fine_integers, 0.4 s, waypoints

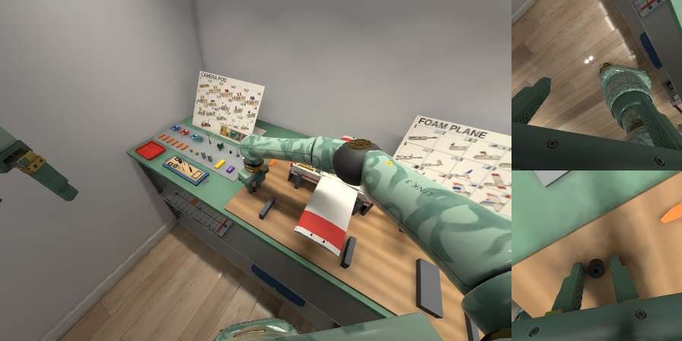R 568 -62 24, 0 0 -100, 56 -83 0, 32. L 365 342 330, 0 0 -100, 0 -100 0, 110. Base. Head -8 46. Camera 150 -11 565, 69 -10 -72, -14 -99 0
56790,-6241,2401,30060,9116,-14,3201,36510,34170,32968,31376,62,14,11000,0,0,0,-1382,8054

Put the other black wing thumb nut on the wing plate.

56831,-6235,2348,30061,9109,-3,2,36525,34189,32958,31378,62,13,11000,-1,1,0,-1377,8062
